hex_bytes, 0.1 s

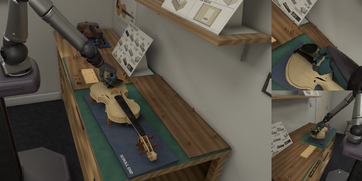R -105 630 1113, 0 100 0, 85 0 52, 13, tips 15 33 124, 24 61 125, 7 61 125, -10 40 66, -21 39 60. Base. Camera 775, 4 52 86, 100 -8 0

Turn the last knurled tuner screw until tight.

7F88007FF8057FD59CDC8800800800800800800800800800800800800800800800800800800
